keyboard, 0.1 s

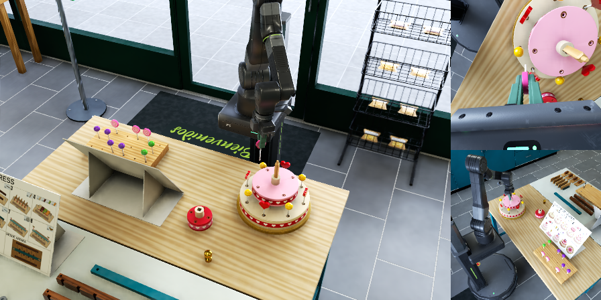R 126 1094 1305, -4 100 -1, 30 0 -95, 8. Base. Camera 1346, -1 65 76, 100 1 0

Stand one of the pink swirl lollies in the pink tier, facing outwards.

> d8 f2 s5 q1 x8
